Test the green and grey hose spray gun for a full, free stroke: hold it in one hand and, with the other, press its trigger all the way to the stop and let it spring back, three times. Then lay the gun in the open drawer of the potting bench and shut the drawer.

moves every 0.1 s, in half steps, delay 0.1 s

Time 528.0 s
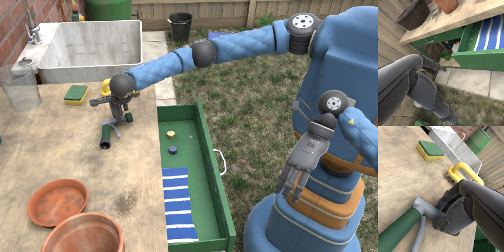C540 R447669459502600501464500593018t516527623i525561625m506562624r487540565e519617482 L578659385500600500561500579096t517513622i529394623m506393625r482393621e649638356

Rt506538483i498478491m500482492r500500497
Rr500500497
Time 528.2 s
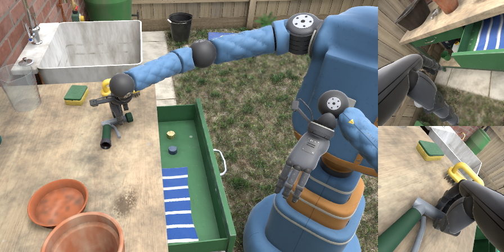C540 R447669459502600501464500593017t516528623i525561625m506562624r487540563e519617482 L578659385500600500561500579096t517513622i529394623m506393625r482393621e649638356

Rr500500497
R503492501 L502496499501500502500t500498501i500502501m500503500r500503500
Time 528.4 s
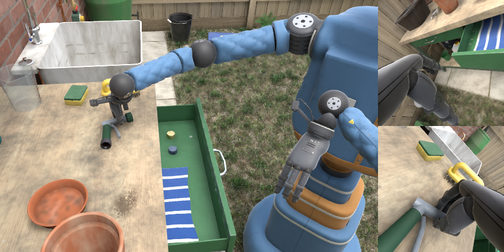C540 R447669459502600501464500593017t516528623i525561625m506562624r487540561e519617482 L578659385500600500561500579096t517513622i529394623m506393625r482393621e649638356

R504472499r500501497e496484501 L494486495506502508500t500492502i499508501m500508500r501508500e506488484
R509446496498498501500 L485472489513504515500t500496501i500505501m500501500r501506500e513476469
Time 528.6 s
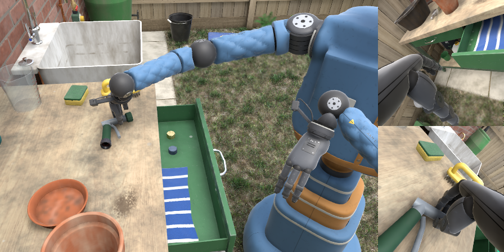C540 R447668459502600501464500593017t516528623i525561625m506562624r487540560e519617482 L577659385499600501562500579096t517512622i529395624m506394625r482395621e649638356

R521428485493494497500 L476462483520506522500t500481504i499511503m500507501r501506500e522468461
R536422471485490493500r500501498 L470456482524506527500t500495500i500503500m500504500e528462459
